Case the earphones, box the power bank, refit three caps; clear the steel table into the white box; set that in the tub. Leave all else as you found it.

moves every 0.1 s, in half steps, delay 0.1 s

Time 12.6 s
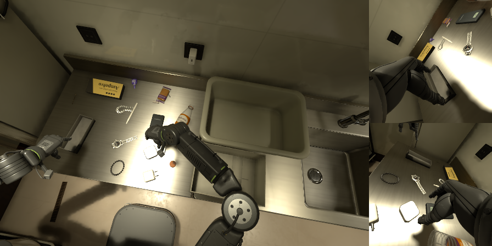C568 R475686303488598483420500560037t513504606i513572608m505537561r492534555l482533550e545632239 L394681295483597515460507408049t513504605i513420607m505463562r492466555l482467550e326643236

Rt500501500i500503500r500499500l500501500 L671548496528544530500e623456651
Rt500511500i500491500m500500498r500500498l500500498 L671548488526544529500e650444643
Rt500494499i500507498m500500501r500500501l500500501 L672548482526544529500e683422629
Rm500500501r500500501l500499501 L670550476526544529500e708416607
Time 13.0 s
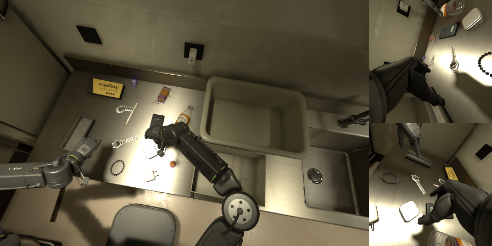C568 R475686303488598483420500560031t513509606i513570608m505537561r492534554l482533549e545632239 L420689296472590534439511422050t513505604i513420607m505463562r492466555l482467550e348634260

Rl500500501 L667548469525542531500e727422581
Rt500494499 L665548465525542531500e740436551
L662546461526542529500e737458525
L660546457524540528500e721488507
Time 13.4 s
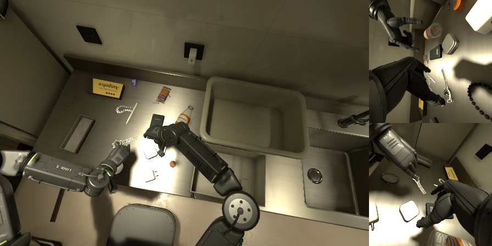C568 R475686303488598483420500560050t513497605i513583605m505537563r492533555l482533550e545632239 L447697292467578553421507439050t513505604i513420607m505463562r492466555l482467550e385622271

L646542457521538526500e685512496
L621536463517530521500e644524490
L585524473513522513500e596522489
L548514482507514507500
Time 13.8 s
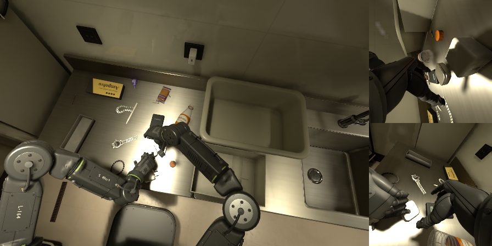C568 R475686302488598483420500560051t513496604i513583605m505537563r492533555l482533550e545632239 L467702288468568566411501455050t513505604i513420607m505463562r492466555l482467550e407623270

hold
hold
hold
hold
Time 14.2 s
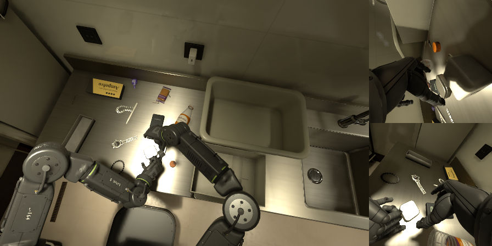C568 R475686302488598483420500560051t513496604i513583605m505537563r492533555l482533550e545632239 L474704286469564570408500460050t513505604i513420607m505463562r492466555l482467550e414625269

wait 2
R497498498
L497496498
R494498498
hold
R497498498
